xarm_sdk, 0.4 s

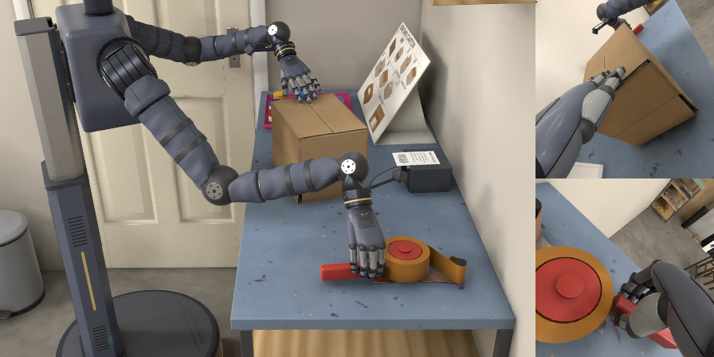R 461 -679 33, 4 -1 -100, -22 -98 0, 16, tips 16 29 124, 21 61 125, 4 60 125, -12 59 122, -28 58 109. L 564 -24 158, 8 -22 -97, 9 97 -21, 29, tips 55 -104 74, 27 -143 97, 4 -153 102, -18 -145 97, -39 -123 85. Base. Camera -130 -1658 889, 30 82 -49, 93 -36 -4
right.set_servo_cartesian([460.9, -679.0, 33.3, 179.8, -2.3, -12.7])
right.set_gripper_position(142)
right.move_thumb(16.0, 29.5, 124.1)
right.move_index(20.9, 60.9, 125.2)
right.move_middle(3.5, 60.2, 125.2)
right.move_ring(-12.3, 59.2, 121.6)
right.move_little(-27.7, 58.1, 109.2)
left.set_servo_cartesian([564.2, -24.4, 158.2, -167.7, 5.5, 176.0])
left.set_gripper_position(259)
left.move_thumb(55.4, -104.1, 74.3)
left.move_index(26.6, -143.5, 97.2)
left.move_middle(4.3, -153.2, 102.1)
left.move_ring(-17.8, -145.1, 97.4)
left.move_little(-39.5, -123.1, 84.8)
base.move(0.0, 0.0, 0.0)

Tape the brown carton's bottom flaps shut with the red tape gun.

right.set_servo_cartesian([462.7, -694.3, 54.6, 173.6, 5.7, -5.5])
right.set_gripper_position(12)
right.move_thumb(18.0, 59.5, 112.1)
right.move_index(19.9, 45.3, 119.5)
right.move_middle(4.1, 51.9, 121.9)
right.move_ring(-12.1, 54.7, 120.3)
right.move_little(-27.0, 56.6, 108.8)
left.set_servo_cartesian([565.8, -22.5, 148.9, -170.4, 5.0, 176.0])
left.set_gripper_position(122)
left.move_thumb(55.4, -104.3, 74.5)
left.move_index(25.8, -139.4, 101.0)
left.move_middle(5.1, -143.0, 112.3)
left.move_ring(-17.5, -145.3, 97.2)
